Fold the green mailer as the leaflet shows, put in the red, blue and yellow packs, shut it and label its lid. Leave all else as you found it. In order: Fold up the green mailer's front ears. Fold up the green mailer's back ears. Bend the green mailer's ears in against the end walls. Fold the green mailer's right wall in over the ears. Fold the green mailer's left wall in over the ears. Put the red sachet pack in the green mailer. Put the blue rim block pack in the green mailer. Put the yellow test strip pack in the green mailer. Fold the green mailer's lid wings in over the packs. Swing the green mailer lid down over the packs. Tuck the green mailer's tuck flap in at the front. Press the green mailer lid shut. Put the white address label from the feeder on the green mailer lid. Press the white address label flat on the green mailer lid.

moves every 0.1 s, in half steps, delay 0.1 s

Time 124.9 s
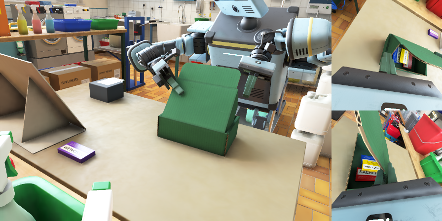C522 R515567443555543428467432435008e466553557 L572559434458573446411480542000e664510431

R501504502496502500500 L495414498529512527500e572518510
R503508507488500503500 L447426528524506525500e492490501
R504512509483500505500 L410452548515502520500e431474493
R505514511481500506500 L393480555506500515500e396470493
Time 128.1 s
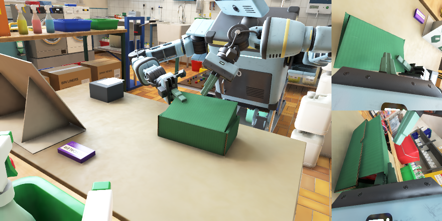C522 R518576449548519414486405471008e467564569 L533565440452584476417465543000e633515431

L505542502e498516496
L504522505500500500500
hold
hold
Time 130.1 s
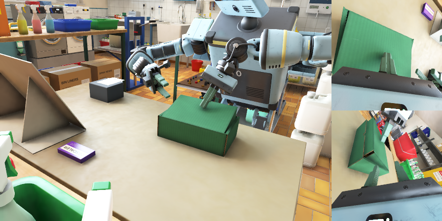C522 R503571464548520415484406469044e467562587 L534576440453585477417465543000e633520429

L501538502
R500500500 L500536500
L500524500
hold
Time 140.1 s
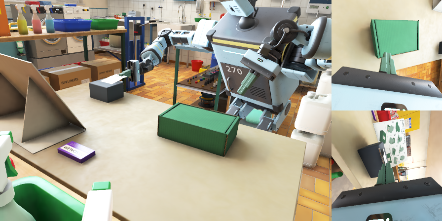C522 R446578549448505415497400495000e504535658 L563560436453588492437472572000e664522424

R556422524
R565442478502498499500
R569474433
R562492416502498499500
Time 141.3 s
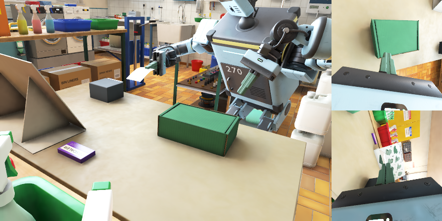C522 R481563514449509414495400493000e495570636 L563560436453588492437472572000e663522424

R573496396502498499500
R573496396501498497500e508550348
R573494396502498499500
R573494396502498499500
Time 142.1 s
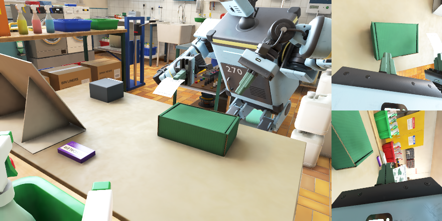C522 R514562465452513413494401488000e504589567 L557559433453587488431472567000e655520423

R577530421e561508424 L399492448493460505500
R564534442e552510449 L416494456495466504500
R544526466 L443494470495476504500
R520514487 L474498485496488502500
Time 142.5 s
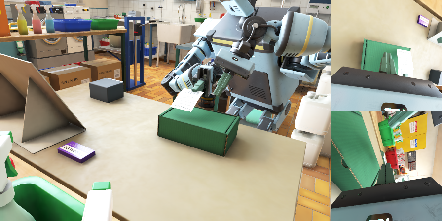C522 R528568449452514413494401488000e515591554 L538558424456585473417472548000e636516424

hold
hold
hold
hold
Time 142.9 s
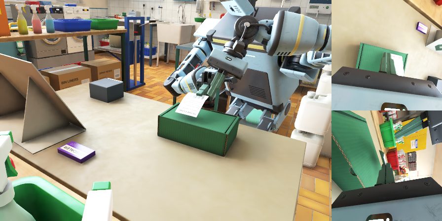C522 R530569448452514413494401488000e516591554 L536558423456585470415473546000e635516424

R507502495 L489510505
R512506493 L474524511
R509518496 L459542516
R503528501 L448554520e449510507
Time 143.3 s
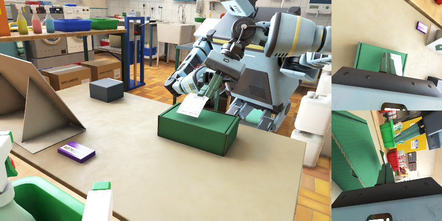C522 R532570447453514413494401488000e517592553 L532561424456585470415473546000e630517425

R502532504 L444558522
R502534506 L450558520
R502530506 L466554512
R502522504 L483550507
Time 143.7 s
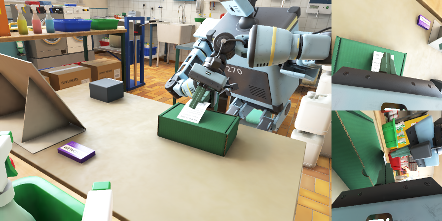C522 R532577448453514413494401488000e518595556 L521574429457585470415473546000e619522427

R503512501499500498500 L494542502
R500502500499500498513 L500536500
R500496500 L500520500
R503492501
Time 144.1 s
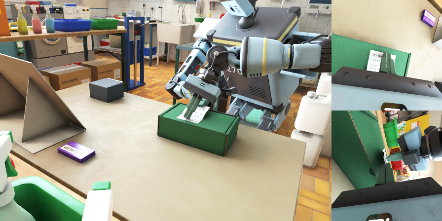C522 R532579448453514413493401488000e518596557 L520581430456585470416472546000e618525426

R501494502
R502494504 L502518499
R505496511
R509498520
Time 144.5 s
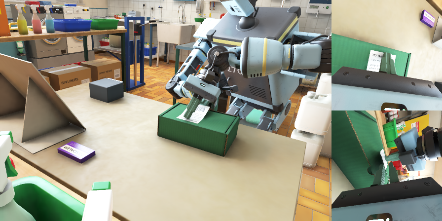C522 R533577449453514413493401488013e518596557 L520581430456584470416472546000e618525426

R514498533
R515494546e490506517 L500516500
R488484558 L502502499e498494501
R450474565 L503488503e503486501
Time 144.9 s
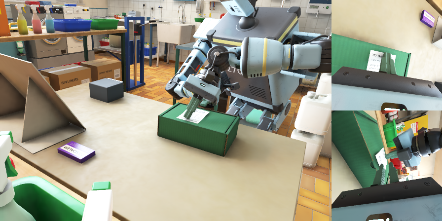C522 R536576456453514413493401488013e518597560 L520581430456584470416472546000e618525426

R419468564e468490542 L510486518e506486499
R401466558e431474578 L515494530e508492499
R391470556501498502500 L515516524e503506497
R387464556 L504522509e499510498
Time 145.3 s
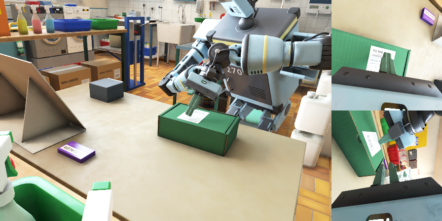C522 R521570470453514413493401488013e506595574 L522579433457585470415473546000e619523426

R390472554 L501524502e497510499
R396468552 L500514500e499502498
R412474543 L501500502
R434480533 L502486506
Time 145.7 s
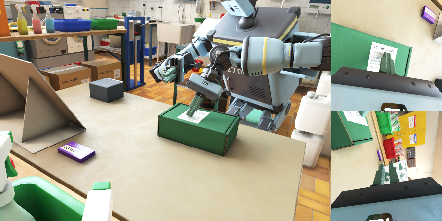C522 R495562484453514413494401487013e491582599 L523581434456584470416472546000e619523426

R462488519 L510486518
L517494530
L512514523
L504526509
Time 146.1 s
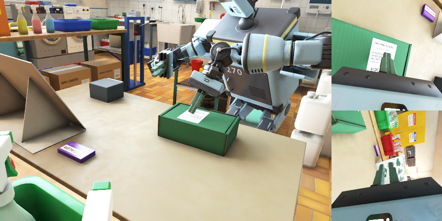C522 R488560488453514413493401487013e489579603 L525579439456585470415473546000e620523426

L501522502
hold
L501500502
L502486506e501486502
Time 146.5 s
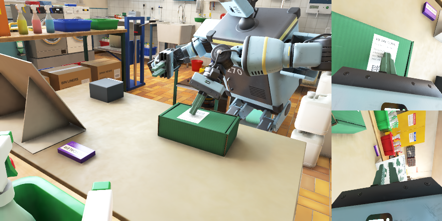C522 R488560488453514413493401487013e490579603 L526581439456584470416472546000e620524426

L508484518e503480503
L515494530
L513518525
L504524509
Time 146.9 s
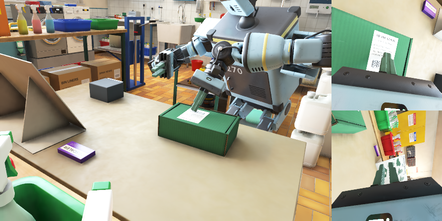C522 R488560488453514413493401487013e490579603 L528579443456585470415473546000e620522426

L501522502
L500512500
L503498501
L504484505
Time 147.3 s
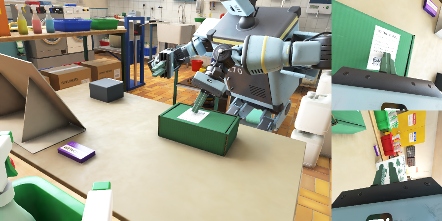C522 R488560488453514413494401487013e490579603 L528581444456584470416472546000e620522426

L510484518
L515494529
L512514523
L504526509e497508499
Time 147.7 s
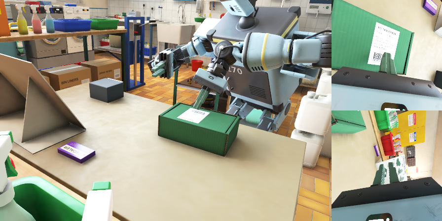C522 R488560488453514413493401487013e490579603 L531579448456585470415473546000e620522426

L501520502e497506499
L500508500
L500484500
R500502500500500500537 L504456498502500499540e512476502
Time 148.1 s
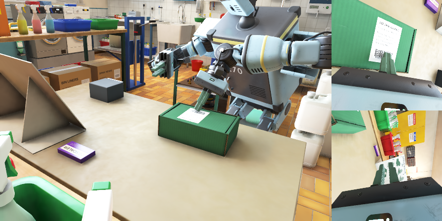C522 R488560488453514413493401487013e490579604 L531581449456585470415473546000e620522426

L523432488501500502540e535462500
L551428478500500500540
L575442467500500500530
L585456461
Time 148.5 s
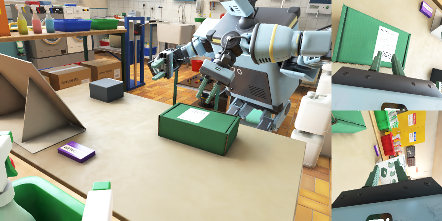C522 R488560488453514413493401488049e490579603 L536569446456585470416472546035e628516426

L589466459
L585468461
L570472470
L551480478
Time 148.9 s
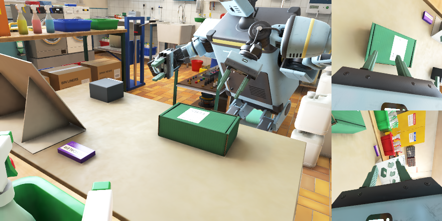C522 R488560488453514413494401488050e490579603 L557560436455584470416472546050e654518423

L526490489e526516500
Le504510498
L499502498
hold
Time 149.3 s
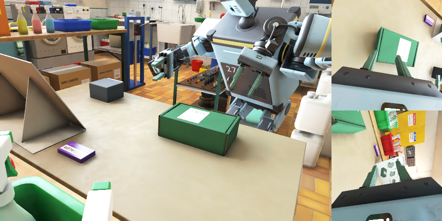C522 R488560488453514413494401488050e490579603 L562558434456585470416472546050e658520423

R500500500
hold
hold
hold
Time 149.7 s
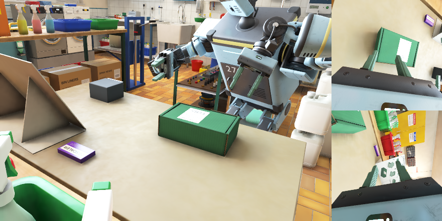C522 R488560488453514413494401488050e490579603 L562558434456585470416472546050e658520423

hold
hold
hold
hold
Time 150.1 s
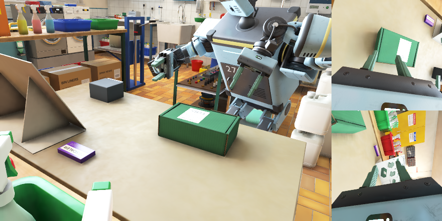C522 R488560488453514413494401488050e490579603 L562558434456585470416472546050e658520423

done
